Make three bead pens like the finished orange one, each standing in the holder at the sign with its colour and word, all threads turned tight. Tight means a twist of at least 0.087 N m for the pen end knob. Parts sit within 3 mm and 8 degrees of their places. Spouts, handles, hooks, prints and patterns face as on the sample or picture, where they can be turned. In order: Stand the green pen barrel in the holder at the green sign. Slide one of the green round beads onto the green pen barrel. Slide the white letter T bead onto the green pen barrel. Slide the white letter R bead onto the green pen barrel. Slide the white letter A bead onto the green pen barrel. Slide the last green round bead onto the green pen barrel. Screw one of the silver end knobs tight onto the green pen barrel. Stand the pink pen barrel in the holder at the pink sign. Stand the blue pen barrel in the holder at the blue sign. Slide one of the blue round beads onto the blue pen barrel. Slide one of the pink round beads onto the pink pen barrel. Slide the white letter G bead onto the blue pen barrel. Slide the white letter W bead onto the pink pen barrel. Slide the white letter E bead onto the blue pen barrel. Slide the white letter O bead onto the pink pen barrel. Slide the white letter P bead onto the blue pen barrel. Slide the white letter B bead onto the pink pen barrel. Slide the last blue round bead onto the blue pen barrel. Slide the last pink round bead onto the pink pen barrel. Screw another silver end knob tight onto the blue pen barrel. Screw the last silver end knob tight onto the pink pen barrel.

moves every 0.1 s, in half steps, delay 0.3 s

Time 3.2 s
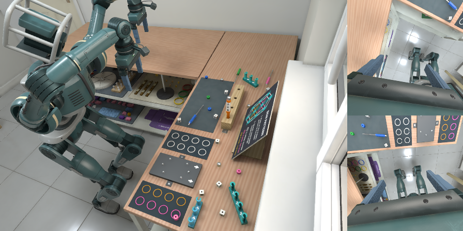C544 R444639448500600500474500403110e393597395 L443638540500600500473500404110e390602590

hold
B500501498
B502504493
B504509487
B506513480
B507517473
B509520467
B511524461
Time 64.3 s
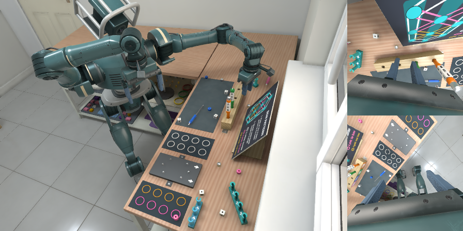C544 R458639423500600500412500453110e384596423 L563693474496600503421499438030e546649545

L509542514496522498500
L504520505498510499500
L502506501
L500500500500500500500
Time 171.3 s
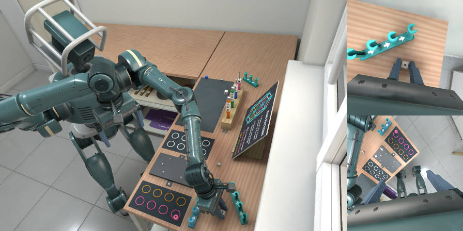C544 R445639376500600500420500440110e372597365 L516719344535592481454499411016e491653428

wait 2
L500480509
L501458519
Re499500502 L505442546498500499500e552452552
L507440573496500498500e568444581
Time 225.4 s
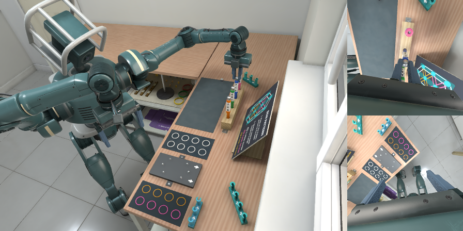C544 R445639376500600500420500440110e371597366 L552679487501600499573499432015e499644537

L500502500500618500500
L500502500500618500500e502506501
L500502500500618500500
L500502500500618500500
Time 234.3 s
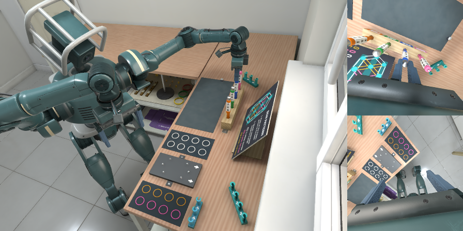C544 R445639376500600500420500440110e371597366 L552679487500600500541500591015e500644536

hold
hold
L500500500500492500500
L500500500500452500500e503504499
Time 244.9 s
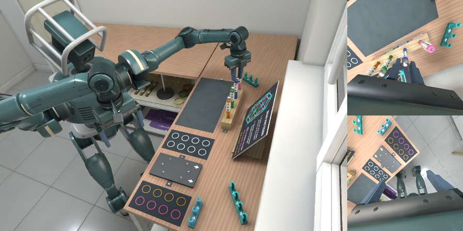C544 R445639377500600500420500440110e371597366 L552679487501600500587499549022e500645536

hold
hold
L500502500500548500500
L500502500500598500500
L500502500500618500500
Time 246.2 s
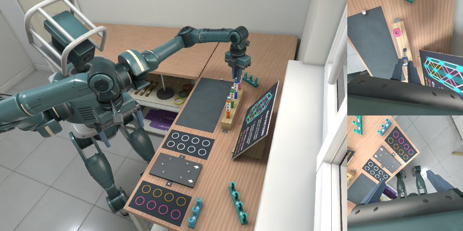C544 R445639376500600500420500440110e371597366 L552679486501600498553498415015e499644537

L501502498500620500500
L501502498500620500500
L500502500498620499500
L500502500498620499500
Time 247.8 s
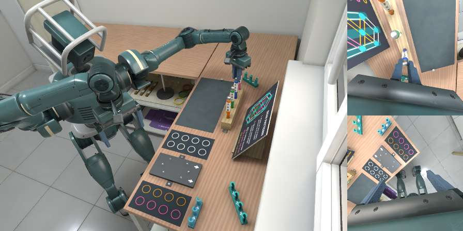C544 R445639377500600500420500440110e371597365 L552679486499600500447500585015e500645536

L501502498500516500500
L501502498500516500500
L500500500500498500500
hold
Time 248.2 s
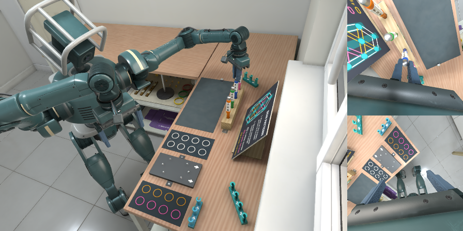C544 R445639376500600500420500440110e371597365 L552679487500600500462500592015e500645536

hold
hold
hold
L500500500500490500500
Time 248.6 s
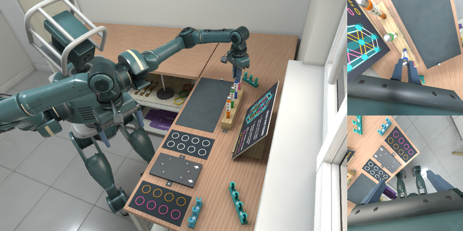C544 R445639376500600500420500440110e371597365 L552679487499600500462500593015e500645536

L500500500498480499500
L500500500499482497500
L501500498501490498515
L501500498500496500500
hold
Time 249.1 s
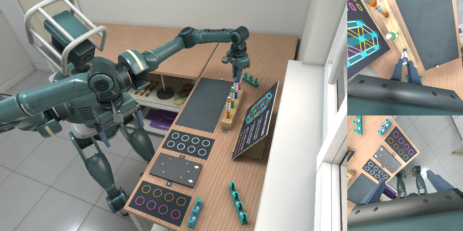C544 R445639377500600500420500440110e371597365 L552679487500600499453501588015e499645536

hold
hold
hold
L502486501500492500500
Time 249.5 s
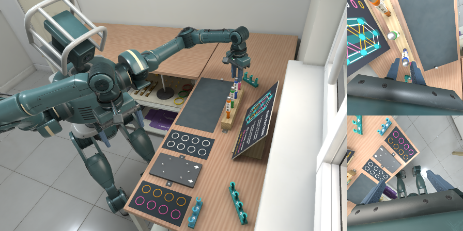C544 R445639377500600500420500440110e371597365 L552679486500600499452501588030e500645536

L502474501500482500500
L501476503500464500500
L498486508500448500500
L496496525500442500500
L493502544500440500500
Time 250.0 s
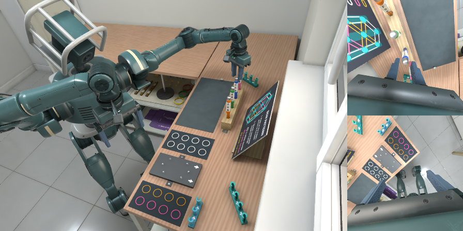C544 R445639376500600500420500440110e371597365 L552675486500600499443501582030e500645535

L491506556500440500500
L489508564500440500500
L487510568500442500500e456496540
L487512572500442500500
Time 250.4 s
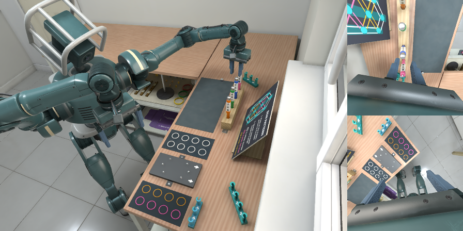C544 R445639376500600500420500440110e371597365 L551675493500600499414501551030e496643541

L486514574500442500500
L486516574500444500500
L488518570500442500500
L489520569500442500500
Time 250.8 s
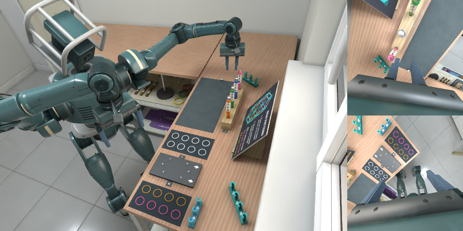C544 R445639377500600500420500440110e371597365 L549677506501600499401501514030e489642547

L490524562500442500500
L491530556500440500500
L491534547500440500500
L491538543500440500500e478506511
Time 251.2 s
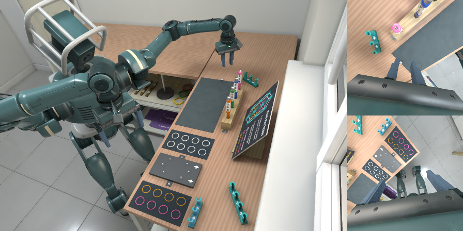C544 R445639376500600500420500440110e371597365 L546681523501600499406501466030e477640554

L493544535500440500500e484512510
L496550529500442500500
L497554523500442500500
L497558519500440500500
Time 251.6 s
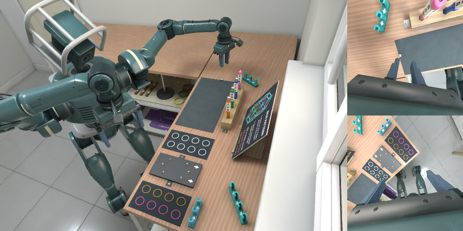C544 R445639376500600500420500440110e371597365 L544689533501600499430500428030e472641557

L498554512500442500500
L498552512500446500500
L499540511500458500500
L498528508500470500500
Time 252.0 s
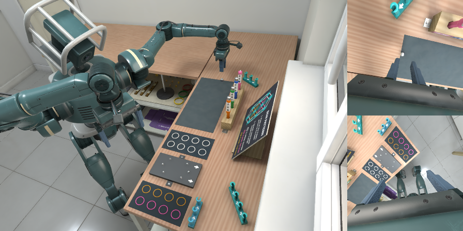C544 R445639376500600500420500440110e371596365 L544701538501600499468499405030e471642558

L498514504500484500500
hold
hold
Re502510505 L500520500e503516499
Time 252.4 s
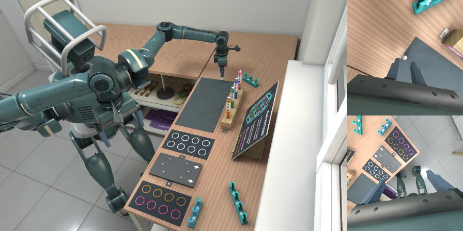C544 R445639376500600500420500440110e371596365 L543709540501600499496499400030e471643558

L500542500
L501546498
L501536498
L500520500
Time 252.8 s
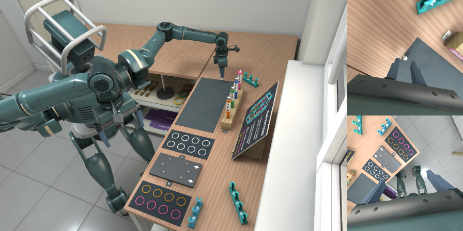C544 R445639376500600500420500440110e371598366 L543712540501600499497499400030e471645557

hold
hold
L500500500500500500470
hold
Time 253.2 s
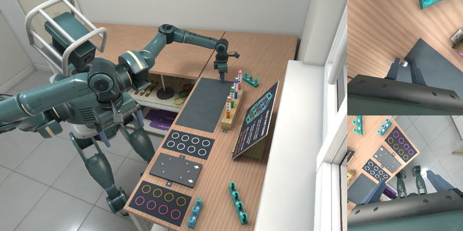C544 R445639377500600500420500440110e372598366 L543719540501600499497499400030e472646557

hold
hold
hold
hold
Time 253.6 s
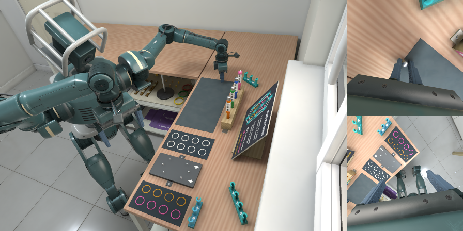C544 R445639376500600500420500440110e372598366 L543719540501600499497499400016e472646557

L502480496500494500500
L505460491500486500500
L509452482500468500500
L513454471500450500500
L517456464500442500500
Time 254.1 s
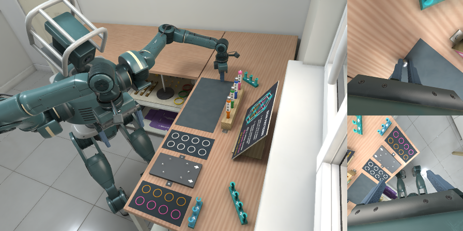C544 R445639377500600500420500440110e372598366 L544716539501600499500499400015e472645557

L518458462499440502500e522498489
L518458462499438502500e524504488
L517456464500436500500
L514452464500438500500
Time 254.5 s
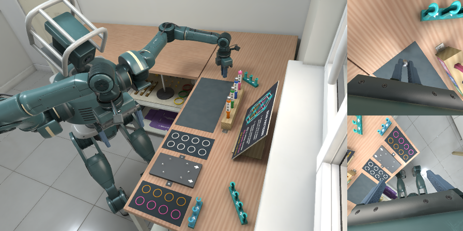C544 R445639376500600500420500440110e372598366 L547706533501600499536499407015e475643555

L513450466500440500500
L511444470500438500500
L510442472500440500500
L511440470500438500500
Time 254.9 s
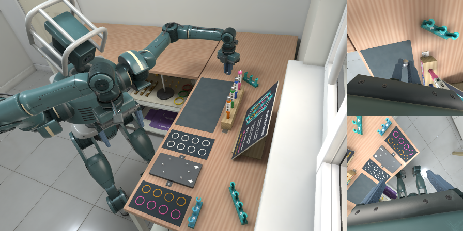C544 R445639377500600500420500440110e371597366 L550696525501600499574499432015e480642552

L514444469500440500500
L515450467500438500500
L516460465500438500500
L520472461500440500500
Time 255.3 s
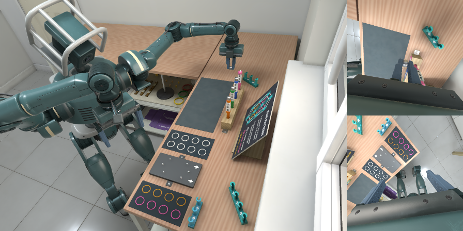C544 R445639376500600500420500440110e371597366 L552683519501600499596499472015e486641549

L522484457500444500500
L518494465500454500500
L512498477500470500500
L506498488500484500500
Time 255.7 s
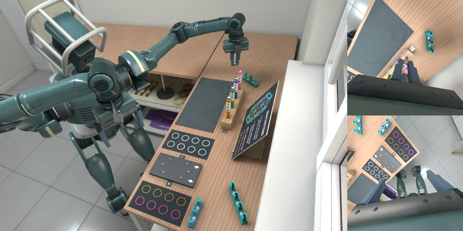C544 R445639377500600500420500440110e371597366 L556675511500600499599500516015e493642543

hold
hold
hold
L501502498
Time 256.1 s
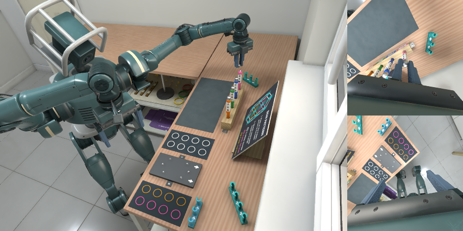C544 R445639377500600500420500440110e371597366 L559674506500600499594500535015e496643540

L505504496
L506504492
L506504489
L505504491
L505506491
